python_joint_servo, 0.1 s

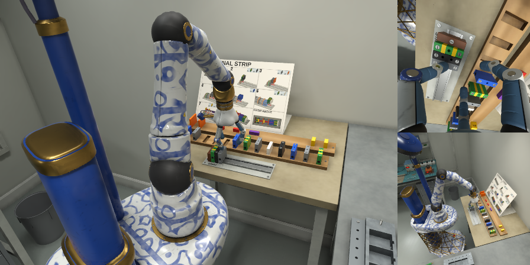R joints -38 19 -18 119 8 41 5, 423 146 67, 4 1 -100, 98 17 4, 67, tips 0 -40 145, 37 22 146, -36 21 147. Torso joints 480. Base. Camera -259 -495 675, 56 65 -51, 72 -68 -9
arm.servo_j([-0.660, 0.324, -0.314, 2.083, 0.138, 0.720, 0.087])
arm.gripper.move(0.067)
arm.move_thumb(0.000, -0.040, 0.145)
arm.move_index(0.037, 0.022, 0.146)
arm.move_middle(-0.036, 0.021, 0.147)
torso.move(0.480)
base.move(0.000, 0.000, 0.000)

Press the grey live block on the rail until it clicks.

arm.servo_j([-0.670, 0.327, -0.315, 2.117, 0.133, 0.649, 0.099])
arm.gripper.move(0.074)
arm.move_thumb(0.000, -0.048, 0.148)
arm.move_index(0.040, 0.023, 0.146)
arm.move_middle(-0.040, 0.023, 0.147)
torso.move(0.479)
